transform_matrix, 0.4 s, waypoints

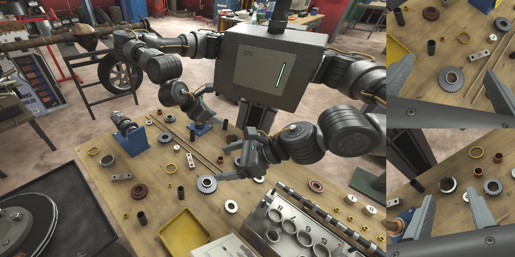R 361 -69 202, -62 44 -65, 59 81 -1, 44. L 535 45 201, 18 -74 -65, -97 -25 0, 95. Base. Camera 853 143 618, -63 -40 -67, -54 84 0
right matrix: -0.520 0.589 -0.619 0.361 0.390 0.808 0.441 -0.069 0.760 -0.012 -0.650 0.202; gripper: 0.044
left matrix: 0.163 -0.969 0.184 0.535 -0.632 -0.246 -0.735 0.045 0.758 0.004 -0.653 0.201; gripper: 0.095
base: 0.000 0.000 0.000

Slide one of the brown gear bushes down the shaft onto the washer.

right matrix: -0.532 0.578 -0.619 0.390 0.382 0.816 0.434 -0.018 0.756 -0.005 -0.655 0.080
left matrix: 0.172 -0.965 0.197 0.569 -0.636 -0.261 -0.726 0.068 0.753 0.000 -0.659 0.215
